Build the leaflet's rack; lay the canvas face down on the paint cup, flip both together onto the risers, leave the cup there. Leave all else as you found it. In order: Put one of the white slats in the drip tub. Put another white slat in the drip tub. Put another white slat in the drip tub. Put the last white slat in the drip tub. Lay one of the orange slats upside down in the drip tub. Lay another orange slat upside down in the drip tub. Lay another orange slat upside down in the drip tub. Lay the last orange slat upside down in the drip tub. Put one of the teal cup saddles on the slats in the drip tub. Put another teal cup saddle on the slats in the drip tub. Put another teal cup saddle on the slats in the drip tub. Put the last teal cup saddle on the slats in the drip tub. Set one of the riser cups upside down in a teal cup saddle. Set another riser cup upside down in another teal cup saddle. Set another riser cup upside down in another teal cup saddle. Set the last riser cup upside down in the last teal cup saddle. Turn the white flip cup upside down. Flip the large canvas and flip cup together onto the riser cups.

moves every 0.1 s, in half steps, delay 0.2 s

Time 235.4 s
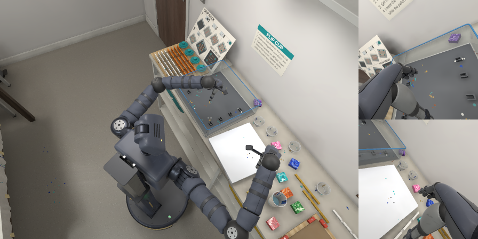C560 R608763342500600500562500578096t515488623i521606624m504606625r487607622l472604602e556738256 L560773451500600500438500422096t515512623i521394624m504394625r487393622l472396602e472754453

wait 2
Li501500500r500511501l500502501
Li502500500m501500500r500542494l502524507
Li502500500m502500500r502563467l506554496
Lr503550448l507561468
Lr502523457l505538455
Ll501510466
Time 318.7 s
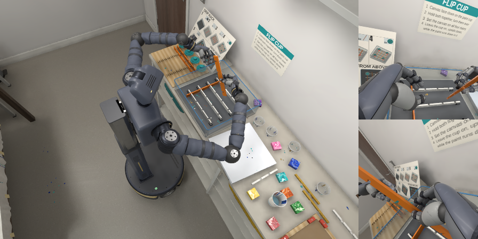C560 R570762471431544557560493579001t516539625i524555626m507555626r490542556l478542551e569766349 L550759505539568438418495443013t515467624i524439626m506439625r490460566l479461559e434744541

R488520512492466458500 L462522540543502510500
R487520513494466456500 L464524541543502510500
R487520513494466456500 L463524543541502509500
R486522512492466458500 L461526542541502509500
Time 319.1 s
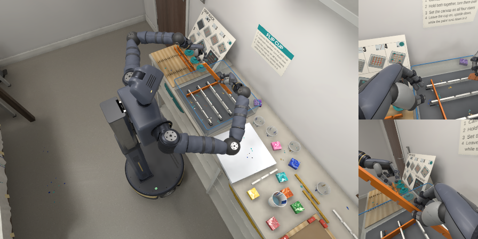C560 R568768473436568536533482593001t516539625i524556626m507555626r490542556l478542551e570765360 L541765515533587463417508444013t515467624i524439626m506439625r490460566l479461559e428743541

R486520512494466459500 L461526542541502509500
R484520511494466459500 L463528543538502507500
R484522511492466458500e498470538 L462534547534502506500
R484522511492466458500 L462540556525502506500
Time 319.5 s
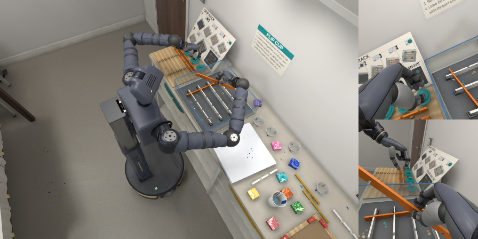C560 R566773475454587518501480598001t516539625i524556626m507555626r490542556l478542551e570761370 L532771526527596492416519450013t515467624i524439626m506439625r490460566l479461559e422744540

R484522511494466459500 L461546565516502505500
R485528510495468462500 L459554571508500502500
R489534507496472467500 L460556574
R491546504496480476500 L462558571
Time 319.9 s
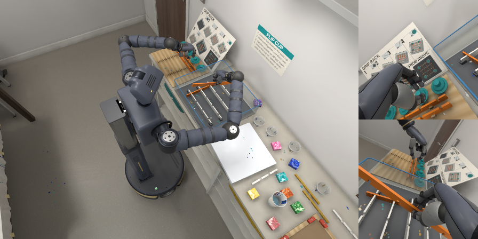C560 R563779477481598504470490595001t516539625i524556626m507555626r490542556l478542551e570756378 L523780539523597510414525456013t515467624i524439626m506439625r490460566l479461559e412748539

R495558501498490487500 L464558567
R497564501499496495500 L473556553
R500564500e499526495 L482552534
R500550500 L491540518
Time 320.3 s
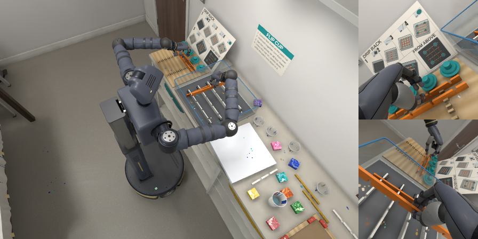C560 R562789478499600500455500589001t516539625i524556626m507555626r490542556l478542551e569758381 L515793555523597511414525456013t515467624i524439626m506439625r490460566l479461559e402751535

R501532498 L497528505
R501516498 L501514498
hold
hold
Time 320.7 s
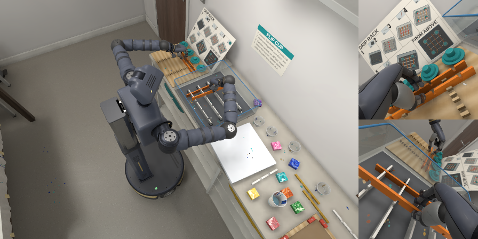C560 R562800478500600500454500589001t516539625i524556626m507555626r490542556l478542551e568763380 L512803560523597511414525456013t515467624i524439626m506439625r490460566l479461559e401753535

R500500500 L500500500
R498504499500498500500 L500504500
R498508499501494498500 L499512502
R500510500501494498500 L501520503
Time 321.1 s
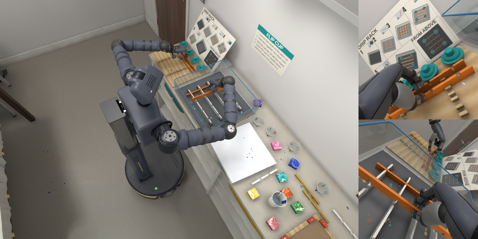C560 R562801478500600500454500589001t516539625i524556626m507555626r490542556l478542551e568763380 L512803560523597511414525456013t515467624i524439626m506439625r490460566l479461559e401753535

R500512500500494500500 L502524501501502498500
R498510499500496500500 L502524501
R497508501 L500522500t500496500i500505500m500504500
R498506499 L500516500i500506500m500505500
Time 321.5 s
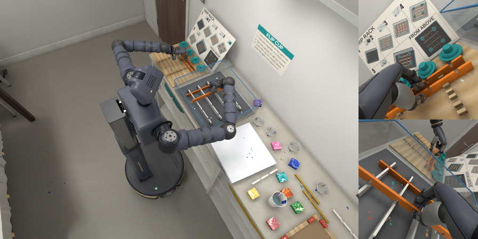C560 R562804478501600500450500587001t516539625i524556626m507555626r490542556l478542551e568765381 L513808560523597512414526456013t515467624i524439626m506439625r490460566l479461559e402753535

R500508500 L500508500t500495500i500507499m500505500
R500512500 L500504500t500496500i500507499m500505500
R500518500 Lt500501500i499501500m500505500
R500522500 Lt500498499i499502499m500501499
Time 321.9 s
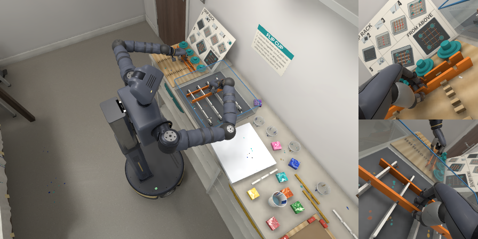C560 R562806478501600500450500587001t516539625i524556626m507555626r490542556l478542551e568766381 L513811560523597512414526456004t515463625i524444626m506444625r490460566l479461559e402753535

R500524500 Lt501493497i498504498m500502498r500500499l500500499
R500520500 Lt501488496i499506497m499503497r500500497l501500497
R500516500 Lm499505498
Lt501489497i499506498r500500497l501499497
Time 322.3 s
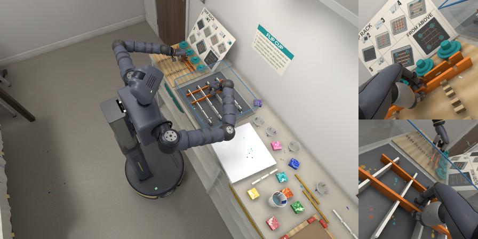C560 R562811478501600500450500587001t516539625i524556626m507555626r490542556l478542551e567768380 L513811560523597512414526456003t515462624i524445626m507445625r490460566l479461559e402753535

Lr500500497l501500497
Ll500500498
Lr500500497l500500498
hold
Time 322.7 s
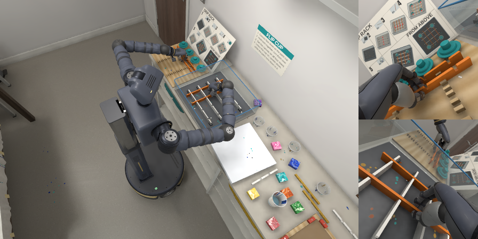C560 R562812478501600500450500587001t516539625i524555626m507554626r490542556l478542551e567770380 L513811560523597512414526456002t515462624i524445625m506445625r490460561l479461555e402753535

Li498507498r500499497l500499498
R500502500
hold
Lr500499498l500499499
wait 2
Rt501506498i499497499m499496498 L499496502r499498499l500499499
Rt500499500i500499500m500499500 L500488500
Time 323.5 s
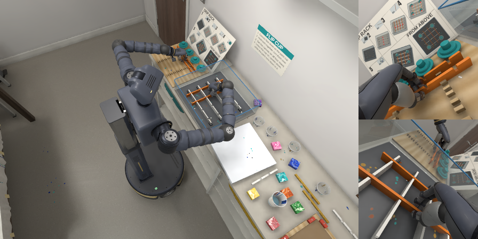C560 R562812478501600500450500587001t516539625i524555626m507554626r490542556l478542551e567770380 L513811560523597512414526456002t515462624i524445626m506445625r490459557l478459552e402753535

R500500500t500499500i500502500m500502500 L501466498496498500500
Rt500498500i500503500m500503500 L503442495491498499500
R500498500t500497500i500505500m500505500 L504420493485498498500
R500496500t500493500i500508500m500508500r500499502l500499501 L506402490480498498500
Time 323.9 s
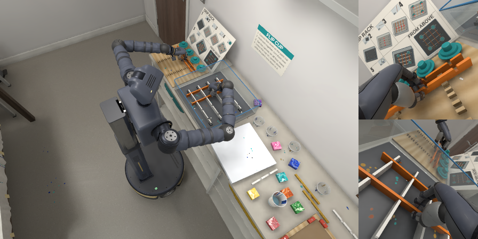C560 R562812478501600500450500587004t516536625i524556626m507555626r490542556l478542551e567770380 L513808560523597510414526455002t515462624i524446626m506445625r490457556l478458551e402753535

R500492500i500505500r500497503l501497503 L511394486476498497500
R500484500t499497500r500499506l500498505 L516396477473498495500
R500468500r500499504e501494503 L528406465470498496500e529478510
R498450499502500501500r500500503l500500502e505472499 L542420453465498496500
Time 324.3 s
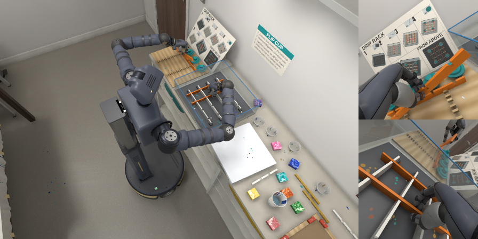C560 R562811478501600500450500587017t516531625i524563626m507563626r490541558l478540552e567769381 L514787557525597497415520451002t515462624i524446626m506445625r490457556l478458551e402751535

R502438497501504505500m499499499r500500502l501500502e508460498 L555432440464496494500
R509432493501510510500t500500499r500500502e507468492 L564446429461496495500
R513438489502520520500r500500502e506484483 L569448425459496494500
R519448484503528530500r500500502l500500502e507494474 L570450423460496492500
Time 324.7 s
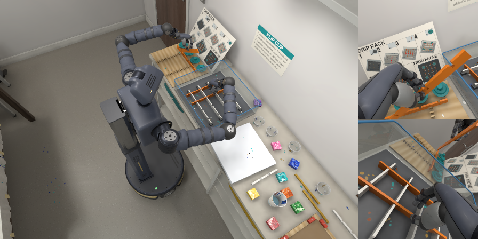C560 R562801478499600501451499587018t515530625i524563626m507564626r490540562l478539556e568764380 L523769546529592473417510445002t515462624i524446626m506445625r490457556l478458551e411746538

R521460480504532535500r500500502 L568450422460496492500
R522466478505536538500l500500502 L568450422459496494500
R522468478506536541500 L567454424459496494500
R524470479506536541500 L564460424460496492500
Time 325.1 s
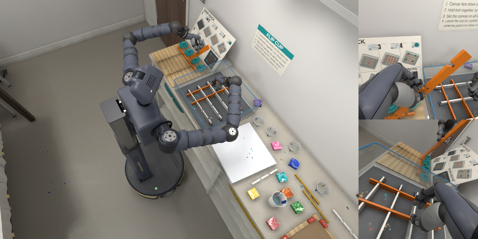C560 R565789475480598505470489595018t515530624i524563626m506563625r490540565l479539559e570762375 L539757529535578447419497441002t515462624i524446626m506445625r490457556l478458551e424742540

R522470478504536540500 L560472424459496494500e552494499
R522468478505536538500 L557482425457496493500e546496497
R521470477505536538500 L554492425457496493500e544500496
R522472476504536540500 L553498424457496493500
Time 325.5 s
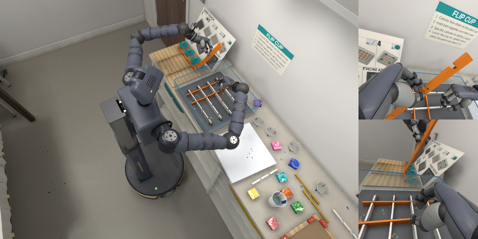C560 R569782471454587518503481598018t515530624i524563626m506563625r490540566l479539560e570765365 L553748511539556427420482443002t515462624i524446626m506445625r490457556l478458551e437740541

R521470477504536540500 L553500424457496493500
R521470477504538540500e495498446 L552500426457496493500
R519470476506538541500e494496445 L547500430459496494500t500489496i499505497m500505497
R517470475507536539500e493494446 L541500436464496494500
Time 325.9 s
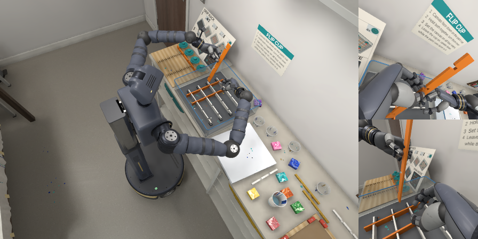C560 R573775466438570536535483592018t515530624i524563626m506563625r490540566l479539560e570768354 L566746493544528415421468449002t515462624i524446626m506445625r490457556l478458551e448741540

R516470477505536538500e492490451 L530500455474496496500
R516470477504536540500 L518502474485498498500
R515470479504536540500 L507498488492500498500
R515470479504536540500
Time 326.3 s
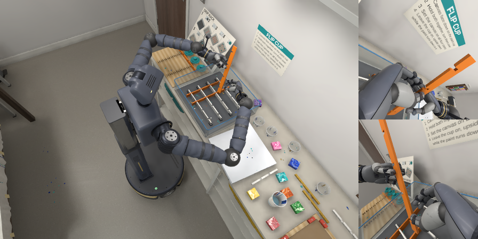C560 R577767462434548557563495577018t515530624i524563626m506563625r490540566l479539560e568766342 L575745480547503412420458456002t514462624i524446625m506445625r490457556l478458551e458742538

R514470480505536538500
R510470483505536538500
R504472493505534538500
R497474505504532535500
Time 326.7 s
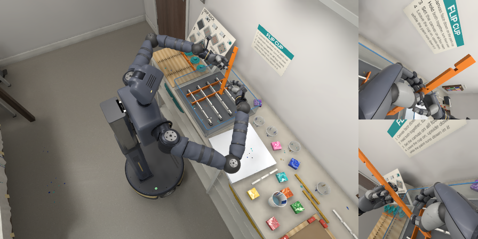C560 R581760458441526576581514557018t515530624i524563626m506563625r490540566l479539560e566761332 L576745478547499412420457458002t514462624i524446625m506445625r490457556l478458551e459743537

R491476515503526530500
R487478522502522524500 Lt502490497i499505499
R488486521501516517500
R493490512503510511500
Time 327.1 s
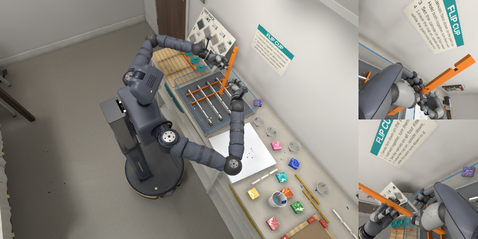C560 R581753459456510589586534538018t515530624i524563626m506563625r490540566l479539560e565753329 L576745478547499412420457458002t514462624i524446625m506445625r490457556l478458551e459743537

R497496505
R499498502501502503500
hold
R498500499
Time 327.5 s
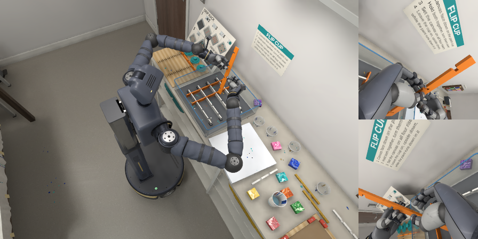C560 R580751462463506593585542531018t515530624i524563626m506563625r490540566l479539560e566753332 L576745478547499412420457458002t514462624i524446625m506445625r490457556l478458551e459743537

hold
R499498502498498499500
R499498506496494495500e503486507
R498496515493490491500
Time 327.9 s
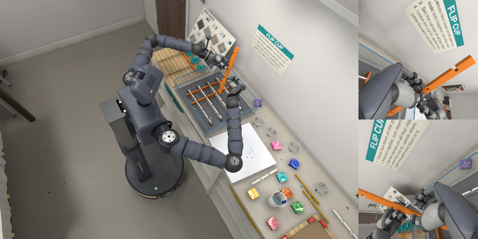C560 R579751462463505593585542531018t515530624i524563626m506563625r490540566l479539560e566753332 L576745478547499412420457458002t514462624i524446625m506445625r490457556l478458551e459743537

R497496521493488491500
R493498524493486491500
R493500524492488493500
R492500521494492494500
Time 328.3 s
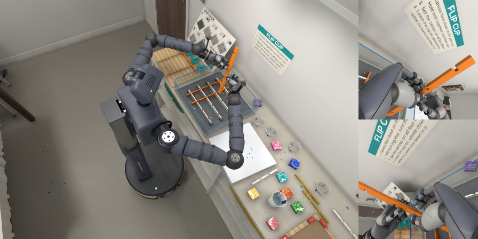C560 R579750466457512589585539536018t515530624i524563626m506563625r490540566l479539560e567750335 L576745478547499412420457458002t514462624i524446625m506445625r490457556l478458551e459742537

R492500516t500503500i500495500m500496500
R494500510t500504500
R496502507i500494499m500495500
Rt500503500i500494499m500495500
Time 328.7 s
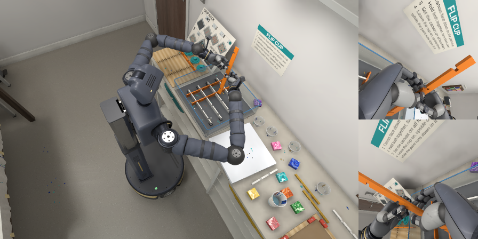C560 R577751470452516586584537539014t515532624i524561626m506561625r490540566l479539560e569749340 L576745478547499412420457458002t514462624i524446625m506445625r490457556l478458551e459742537

Rt500503500i500495500m500495500
Rt500503500i500501500m500495500
Rt500503500m500495500
Rt500504500m500499500
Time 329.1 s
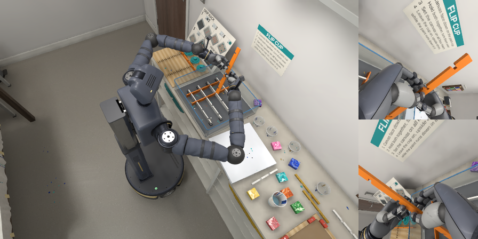C560 R577751471453516587584537539005t515536624i524556626m506555625r490540566l479539560e569749341 L576745478547500412420457458002t515462624i524446626m506445625r490457556l478458551e459742537

Rt500503499i499496499m500498498
Rt500507497i499494499m500496497r500500498l500500498
Rt501509496i499493498m500493496r500500497l501500497
hold
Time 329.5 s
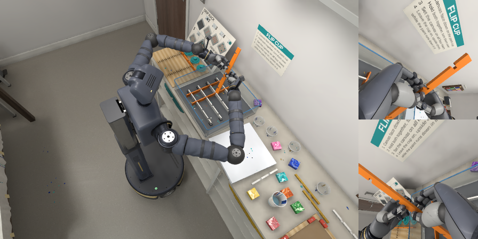C560 R577751471453516587584537539003t515537624i524556625m506555626r490540566l479539560e569749341 L576745478547500412420457458002t515462624i524446626m506446624r490457556l478458551e459743537

Rr500500497l501501497
Ri499495499m499495498r500500497 Lt501491497i499504498m500503499
Rl500500498 Lt500497499i500501499m500501499
R497498501r500500497l500500498 L501500503t500501500i500499500m500499500
Lt500502500i500498500m500498500
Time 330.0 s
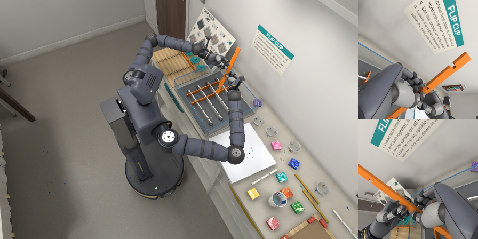C560 R577751471453516587584537539002t516537623i524555625m507554625r490540561l479540555e569749341 L576745478547499412420457458002t515462624i524446626m506445625r490457556l478458551e459742537

Rr500501497l500501498 Lt500503500i500497500m500496500
Lt500504500i500496500m500495500
Lt500506499i500493500m500494500r500502504l501502504
Rr499501499l500501499 Lt500504500m500495501r500501504l500501503
